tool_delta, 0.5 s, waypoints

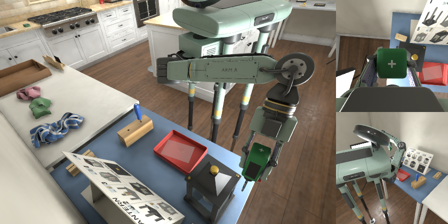R 195 416 246, -26 88 -40, -83 0 56, 42. Base. Camera 1505, -5 66 75, 100 7 0

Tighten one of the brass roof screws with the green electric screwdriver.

R478527455504500491490 B500500500
